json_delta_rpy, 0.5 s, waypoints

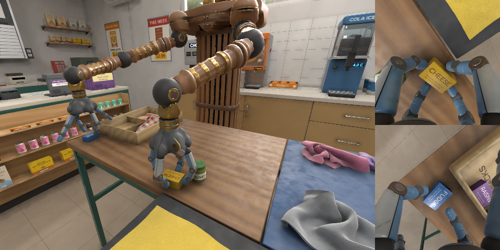R 844 -291 54, -3 -1 -100, -17 99 0, 64, tips 0 -42 179, 146 0 157, 0 41 179, -146 0 158. L 870 299 26, 0 0 -100, 99 15 0, 57, tips 0 40 177, 45 0 178, 0 -36 176, -45 0 178. Base. Camera 1230 616 391, -77 -53 -36, -57 82 -2

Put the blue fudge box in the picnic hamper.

{"right": {"position": {"x": 0.5, "y": -0.3, "z": -22.7}, "rotation": {"roll": 0.3, "pitch": -0.1, "yaw": -0.2}, "grip": 0.31, "thumb": {"thumb_x": 0.0, "thumb_y": 2.5, "thumb_z": -0.5}, "index": {"index_x": -0.1, "index_y": 0.0, "index_z": 0.1}, "middle": {"middle_x": 0.0, "middle_y": -0.9, "middle_z": 0.6}, "ring": {"ring_x": 0.5, "ring_y": 0.0, "ring_z": -0.5}}, "left": {"position": {"x": 0.0, "y": -0.2, "z": 0.1}, "rotation": {"roll": 0.1, "pitch": 0.1, "yaw": 0.7}, "thumb": {"thumb_x": 0.0, "thumb_y": 0.2, "thumb_z": 0.0}, "index": {"index_x": -8.9, "index_y": 0.0, "index_z": -2.9}, "middle": {"middle_x": 0.0, "middle_y": 0.1, "middle_z": 0.1}, "ring": {"ring_x": 8.9, "ring_y": 0.0, "ring_z": -2.8}}, "base": {"forward": 0.0, "left": -0.1, "turn_left": 0.0}}
